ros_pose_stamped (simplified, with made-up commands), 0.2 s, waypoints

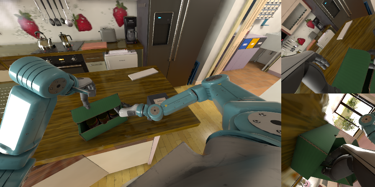R 466 -131 104, 98 3 -20, -3 100 0, 0, tips 17 40 123, 26 52 124, 4 54 124. L 459 -9 224, 11 3 -99, -90 43 -9, 71, tips 15 -4 125, 21 -89 126, 4 -90 125. Base. Head -32 43. Camera 96 -44 520, 63 -39 -68, -52 -85 0
right_pose: {position: {x: 0.4665, y: -0.1315, z: 0.1043}, orientation: {x: -0.010, y: 0.773, z: 0.012, w: 0.634}}
right_gripper: {position: 0.0000}
right_thumb: {thumb_x: 0.0170, thumb_y: 0.0402, thumb_z: 0.1233}
right_index: {index_x: 0.0259, index_y: 0.0520, index_z: 0.1244}
right_middle: {middle_x: 0.0045, middle_y: 0.0540, middle_z: 0.1237}
left_pose: {position: {x: 0.4590, y: -0.0086, z: 0.2235}, orientation: {x: -0.536, y: 0.842, z: -0.016, w: 0.056}}
left_gripper: {position: 0.0707}
left_thumb: {thumb_x: 0.0146, thumb_y: -0.0040, thumb_z: 0.1246}
left_index: {index_x: 0.0209, index_y: -0.0894, index_z: 0.1256}
left_middle: {middle_x: 0.0039, middle_y: -0.0900, middle_z: 0.1255}
base: {forward: 0.0000, left: 0.0000, turn_left: 0.000}
head: {pan: -0.552, tilt: 0.744}

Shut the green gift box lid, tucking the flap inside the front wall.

right_pose: {position: {x: 0.4666, y: -0.1312, z: 0.1023}, orientation: {x: -0.011, y: 0.775, z: 0.011, w: 0.632}}
right_thumb: {thumb_x: 0.0196, thumb_y: 0.0610, thumb_z: 0.1140}
right_index: {index_x: 0.0202, index_y: 0.0384, index_z: 0.1175}
right_middle: {middle_x: 0.0046, middle_y: 0.0506, middle_z: 0.1223}
left_pose: {position: {x: 0.4543, y: -0.0334, z: 0.2130}, orientation: {x: -0.561, y: 0.827, z: -0.021, w: 0.017}}
left_gripper: {position: 0.0708}
left_thumb: {thumb_x: 0.0147, thumb_y: -0.0041, thumb_z: 0.1246}
left_index: {index_x: 0.0209, index_y: -0.0896, index_z: 0.1256}
left_middle: {middle_x: 0.0040, middle_y: -0.0903, middle_z: 0.1255}
base: {forward: 0.0000, left: -0.0002, turn_left: 0.000}
